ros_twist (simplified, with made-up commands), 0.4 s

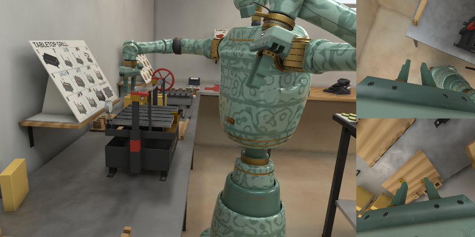R 442 -504 219, 3 -3 -100, 84 55 0, 43. L 400 431 391, 37 0 -93, -32 -94 -13, 28. Base. Camera 837 965 484, -40 -87 -27, -91 41 3

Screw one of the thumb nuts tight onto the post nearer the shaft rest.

right_twist: {linear: {x: 0.010, y: -0.154, z: -0.175}, angular: {x: 0.07, y: 0.05, z: -0.21}}
right_gripper: {position: 0.043}
left_twist: {linear: {x: 0.000, y: 0.000, z: 0.000}, angular: {x: 0.00, y: 0.00, z: 0.00}}
left_gripper: {position: 0.028}
cmd_vel: {linear: {x: 0.000, y: 0.000}, angular: {z: 0.000}}
